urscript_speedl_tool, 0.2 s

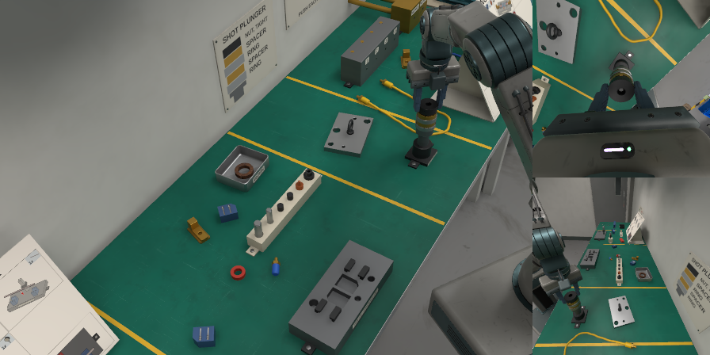R 317 945 1137, 0 100 0, 99 0 11, 45. Base. Camera 1117, -6 72 70, 100 8 0

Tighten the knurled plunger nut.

speedl(in_tool([0.000, 0.000, 0.000, -0.01, 0.02, 0.02]), a=5)
rq_move(175)
set_base([0.001, 0.000, 0.00])
